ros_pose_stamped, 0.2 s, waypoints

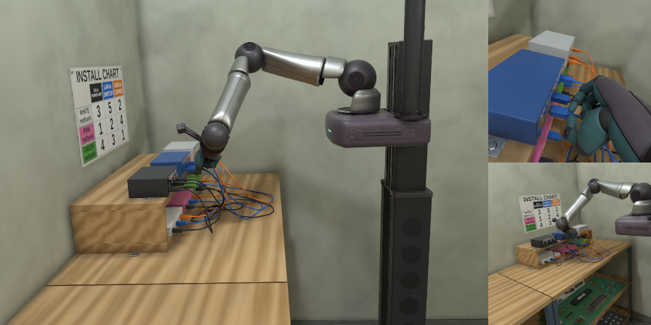R 580 18 145, 45 -26 -85, -13 -97 22, 0, tips 15 40 104, 18 58 110, 6 43 66, -10 40 59, -21 40 53. Base. Camera 341 1432 496, 5 -97 -22, -100 -4 -5
pose: {position: {x: 0.5801, y: 0.0177, z: 0.1450}, orientation: {x: 0.962, y: -0.034, z: 0.239, w: 0.125}}
gripper: {position: 0.0000}
thumb: {thumb_x: 0.0146, thumb_y: 0.0395, thumb_z: 0.1045}
index: {index_x: 0.0181, index_y: 0.0578, index_z: 0.1096}
middle: {middle_x: 0.0064, middle_y: 0.0433, middle_z: 0.0661}
ring: {ring_x: -0.0095, ring_y: 0.0404, ring_z: 0.0585}
little: {little_x: -0.0214, little_y: 0.0402, little_z: 0.0531}
base: {forward: 0.0000, left: 0.0000, turn_left: 0.000}

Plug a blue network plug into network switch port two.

pose: {position: {x: 0.5900, y: 0.0181, z: 0.1461}, orientation: {x: 0.962, y: -0.037, z: 0.242, w: 0.123}}
thumb: {thumb_x: 0.0223, thumb_y: 0.0654, thumb_z: 0.0837}
index: {index_x: 0.0263, index_y: 0.0275, index_z: 0.0822}
middle: {middle_x: 0.0064, middle_y: 0.0433, middle_z: 0.0641}
ring: {ring_x: -0.0096, ring_y: 0.0408, ring_z: 0.0574}
little: {little_x: -0.0214, little_y: 0.0411, little_z: 0.0514}
